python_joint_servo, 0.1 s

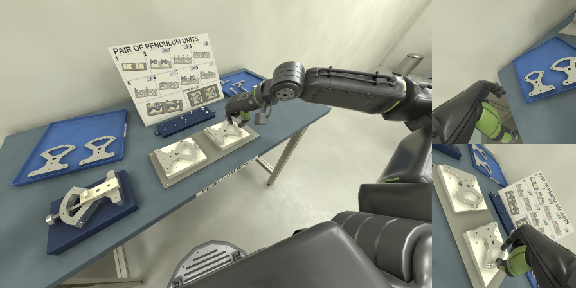R joints 117 69 -108 125 79 -54 14, 455 -228 79, 22 -14 -97, 73 68 7, 9, tips 15 30 125, 15 64 126, 7 44 74, -10 40 66, -22 39 59. L joints 109 86 -75 104 80 -91 30, 418 480 182, 1 0 -100, -96 -26 -1, 80, tips 15 1 124, 24 -95 125, 7 -94 125, -10 -40 66, -22 -39 60. Torso joints 290. Base. Camera 94 -26 408, 64 -22 -73, -33 -94 0
right.servo_j([2.049, 1.206, -1.877, 2.174, 1.382, -0.946, 0.242])
right.gripper.move(0.009)
right.move_thumb(0.015, 0.030, 0.125)
right.move_index(0.015, 0.064, 0.126)
right.move_middle(0.007, 0.044, 0.074)
right.move_ring(-0.010, 0.040, 0.066)
right.move_little(-0.022, 0.039, 0.059)
left.servo_j([1.898, 1.505, -1.306, 1.807, 1.392, -1.581, 0.519])
left.gripper.move(0.080)
left.move_thumb(0.015, 0.001, 0.124)
left.move_index(0.024, -0.095, 0.125)
left.move_middle(0.007, -0.094, 0.125)
left.move_ring(-0.010, -0.040, 0.066)
left.move_little(-0.022, -0.039, 0.060)
torso.move(0.290)
base.move(0.000, 0.000, 0.000)

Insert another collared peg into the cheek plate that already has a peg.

right.servo_j([2.036, 0.992, -1.903, 2.047, 1.291, -0.971, 0.466])
right.move_thumb(0.015, 0.029, 0.125)
right.move_middle(0.006, 0.044, 0.074)
left.servo_j([1.897, 1.506, -1.307, 1.807, 1.392, -1.579, 0.519])
left.move_index(0.024, -0.096, 0.125)
left.move_little(-0.021, -0.039, 0.059)
